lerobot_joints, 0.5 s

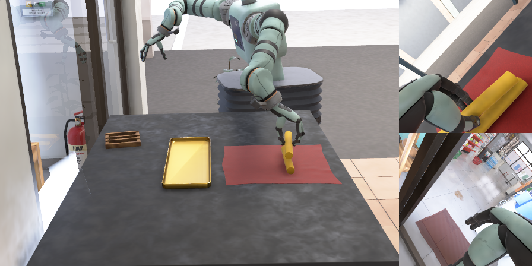R joints 84 72 -68 134 82 -92 108, 469 -159 123, 0 0 -100, 99 10 0, 81, tips 13 -10 103, 18 89 104, 3 90 105. L joints 20 108 -70 54 135 -84 146, 140 819 60, 3 7 -100, 96 -27 1, 17, tips 12 -24 105, 18 -54 105, 4 -54 106. Torso joints 182. Base. Camera 573 2183 606, -12 -93 -34, -99 14 -3
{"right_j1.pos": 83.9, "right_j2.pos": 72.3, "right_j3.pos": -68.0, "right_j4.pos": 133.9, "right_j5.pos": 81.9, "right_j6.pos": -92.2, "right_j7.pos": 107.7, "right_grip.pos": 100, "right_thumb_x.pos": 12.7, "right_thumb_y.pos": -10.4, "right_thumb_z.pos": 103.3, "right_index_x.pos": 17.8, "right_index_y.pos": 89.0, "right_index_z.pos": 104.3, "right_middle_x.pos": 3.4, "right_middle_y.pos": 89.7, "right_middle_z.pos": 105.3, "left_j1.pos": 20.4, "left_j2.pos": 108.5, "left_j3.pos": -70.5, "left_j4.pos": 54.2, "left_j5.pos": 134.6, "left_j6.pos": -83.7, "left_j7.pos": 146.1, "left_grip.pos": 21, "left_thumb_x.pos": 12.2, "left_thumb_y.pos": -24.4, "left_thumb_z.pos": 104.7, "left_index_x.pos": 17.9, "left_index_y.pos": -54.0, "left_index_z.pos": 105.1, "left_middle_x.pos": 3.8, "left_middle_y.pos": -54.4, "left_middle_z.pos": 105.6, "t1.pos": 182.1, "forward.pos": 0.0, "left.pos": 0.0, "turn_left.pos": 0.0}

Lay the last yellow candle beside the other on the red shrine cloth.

{"right_j1.pos": 83.9, "right_j2.pos": 72.3, "right_j3.pos": -68.0, "right_j4.pos": 133.9, "right_j5.pos": 81.9, "right_j6.pos": -92.2, "right_j7.pos": 107.6, "right_grip.pos": 100, "right_thumb_x.pos": 12.6, "right_thumb_y.pos": -10.3, "right_thumb_z.pos": 103.3, "right_index_x.pos": 17.8, "right_index_y.pos": 89.0, "right_index_z.pos": 104.3, "right_middle_x.pos": 3.4, "right_middle_y.pos": 89.6, "right_middle_z.pos": 105.3, "left_j1.pos": 17.7, "left_j2.pos": 98.3, "left_j3.pos": -72.1, "left_j4.pos": 37.6, "left_j5.pos": 139.1, "left_j6.pos": -84.6, "left_j7.pos": 141.5, "left_grip.pos": 3, "left_thumb_x.pos": 13.2, "left_thumb_y.pos": -35.5, "left_thumb_z.pos": 101.7, "left_index_x.pos": 17.5, "left_index_y.pos": -47.6, "left_index_z.pos": 103.3, "left_middle_x.pos": 3.3, "left_middle_y.pos": -49.9, "left_middle_z.pos": 104.4, "t1.pos": 182.1, "forward.pos": -0.1, "left.pos": 0.0, "turn_left.pos": 0.0}
